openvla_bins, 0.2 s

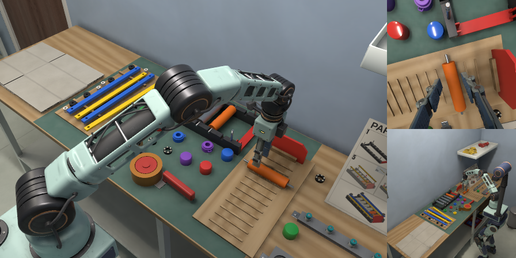R 224 89 1107, -2 71 70, 61 -55 57, 47. Base. Camera 924, 2 -71 -70

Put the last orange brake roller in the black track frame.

127 136 137 128 128 128 88 128 128 128
